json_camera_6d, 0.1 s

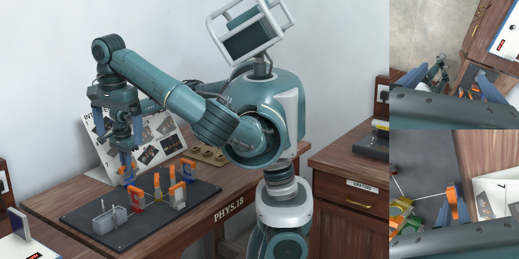R -252 136 2005, 6 92 38, -73 -21 64, 15. L -180 12 1296, 6 93 37, -82 -17 54, 110. Base. Camera 1824, -7 -92 -38
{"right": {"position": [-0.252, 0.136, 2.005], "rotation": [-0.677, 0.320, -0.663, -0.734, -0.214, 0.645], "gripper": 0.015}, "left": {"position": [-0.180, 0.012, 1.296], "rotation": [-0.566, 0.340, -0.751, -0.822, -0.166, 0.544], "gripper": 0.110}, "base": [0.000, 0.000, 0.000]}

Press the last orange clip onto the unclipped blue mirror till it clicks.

{"right": {"position": [-0.251, 0.141, 2.007], "rotation": [-0.677, 0.320, -0.663, -0.734, -0.215, 0.645], "gripper": 0.000}, "left": {"position": [-0.181, 0.012, 1.297], "rotation": [-0.566, 0.340, -0.751, -0.822, -0.166, 0.544], "gripper": 0.110}, "base": [0.000, 0.000, 0.000]}
